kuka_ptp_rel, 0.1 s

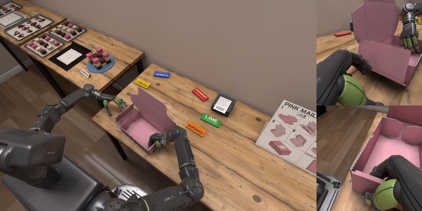R joints 52 30 -70 75 106 -73 -41, 401 -64 833, -51 6 -86, 13 99 -1, 5, tips 13 35 124, 21 55 124, 4 55 123, -13 54 121, -28 55 109. L joints 41 48 -46 55 131 -77 -54, 482 281 879, -31 -63 -71, -70 66 -28, 68, tips 15 -2 125, 21 -86 126, 4 -84 125, -13 -119 114, -28 -86 109. Torso joints 458. Base. Camera 97 -395 1842, 47 38 -80, 55 -83 -8

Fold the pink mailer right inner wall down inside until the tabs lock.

R: GRIP(0.0)
L: PTP_REL {A1 0.08, A2 -0.19, A3 0.47, A4 -0.96, A5 -0.33, A6 -2.04, A7 -4.10}
L: GRIP(59.7)
L: SET_thumb({thumb_x 0.0, thumb_y 1.0, thumb_z 0.1})
